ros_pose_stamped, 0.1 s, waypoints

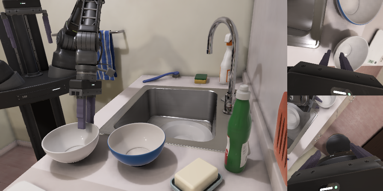R 321 -4 496, 1 0 -100, 0 -100 0, 110. L 590 56 241, 18 -26 -95, 55 -77 32, 34. Camera 1188 -104 560, -78 51 -37, 57 82 -7
right_pose: {position: {x: 0.3206, y: -0.0036, z: 0.4957}, orientation: {x: -1.000, y: 0.000, z: -0.003, w: 0.002}}
right_gripper: {position: 0.1100}
left_pose: {position: {x: 0.5898, y: 0.0559, z: 0.2413}, orientation: {x: 0.940, y: 0.301, z: 0.048, w: 0.153}}
left_gripper: {position: 0.0341}

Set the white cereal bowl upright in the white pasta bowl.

right_pose: {position: {x: 0.3201, y: -0.0034, z: 0.4955}, orientation: {x: -1.000, y: 0.000, z: -0.004, w: 0.003}}
left_pose: {position: {x: 0.5888, y: 0.0558, z: 0.2411}, orientation: {x: 0.941, y: 0.297, z: 0.047, w: 0.153}}
left_gripper: {position: 0.0001}
